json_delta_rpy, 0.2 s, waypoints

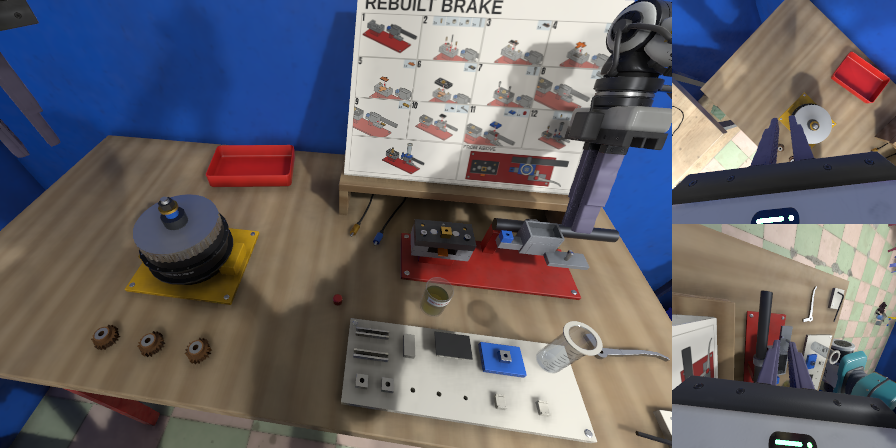R 477 -374 123, -47 7 -88, -87 12 47, 15. L 456 342 286, 19 18 -97, 71 -71 1, 20. Base. Head 0 48. Camera 149 0 482, 67 0 -74, 0 -100 0

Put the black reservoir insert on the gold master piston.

{"right": {"position": {"x": -0.6, "y": 1.0, "z": 11.6}, "rotation": {"roll": 0.0, "pitch": -0.5, "yaw": 0.0}, "grip": 0.39}, "head": {"pan": -0.1, "tilt": 0.0}}
